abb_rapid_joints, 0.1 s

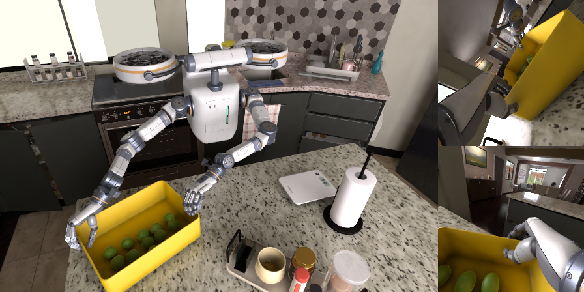R joints 53 60 -37 56 -157 47 -97, 579 -607 92, 57 -12 -81, 24 -92 30, 16, tips 15 31 125, 21 61 126, 4 63 126, -12 61 122, -27 65 109. L joints 81 -3 -88 65 56 -25 5, 544 -235 94, 47 -30 -83, -22 87 -44, 16, tips 15 -31 124, 21 -61 126, 4 -63 125, -12 -62 122, -28 -65 109. Torso joints 587. Camera 1204 -340 879, -77 24 -59, 29 96 1
T_ROB_R: MoveAbsJ [52.8,60.5,-36.8,56.4,-157.4,46.9,-96.9], vmax, fine, tool0;
T_ROB_R: g_MoveTo 15.5;
T_ROB_R: Set_thumb [15.1,31.3,124.7];
T_ROB_R: Set_index [21.0,60.9,125.6];
T_ROB_R: Set_middle [4.1,62.7,125.6];
T_ROB_R: Set_ring [-12.4,61.1,121.9];
T_ROB_R: Set_little [-27.3,64.9,109.3];
T_ROB_L: MoveAbsJ [81.1,-2.6,-87.9,65.1,56.0,-24.7,5.2], vmax, fine, tool0;
T_ROB_L: g_MoveTo 16.3;
T_ROB_L: Set_thumb [15.0,-31.0,124.4];
T_ROB_L: Set_index [20.9,-61.1,125.5];
T_ROB_L: Set_middle [4.1,-63.5,125.3];
T_ROB_L: Set_ring [-12.4,-62.5,121.7];
T_ROB_L: Set_little [-27.7,-64.5,109.3];
Set_torso [586.6];

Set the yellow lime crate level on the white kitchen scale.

T_ROB_R: MoveAbsJ [52.9,60.4,-36.8,56.3,-157.4,46.9,-96.9], vmax, fine, tool0;
T_ROB_R: g_MoveTo 0.0;
T_ROB_R: Set_thumb [16.6,48.0,119.1];
T_ROB_R: Set_index [20.4,52.4,123.0];
T_ROB_R: Set_middle [4.1,57.8,124.0];
T_ROB_R: Set_ring [-12.4,60.5,121.8];
T_ROB_R: Set_little [-27.3,63.9,109.3];
T_ROB_L: MoveAbsJ [81.0,-2.7,-87.9,64.9,56.2,-24.6,5.0], vmax, fine, tool0;
T_ROB_L: g_MoveTo 7.1;
T_ROB_L: Set_thumb [15.4,-36.5,123.4];
T_ROB_L: Set_index [21.0,-58.7,125.0];
T_ROB_L: Set_middle [4.1,-61.0,125.2];
T_ROB_L: Set_ring [-12.4,-60.5,121.7];
T_ROB_L: Set_little [-27.7,-62.6,109.3];
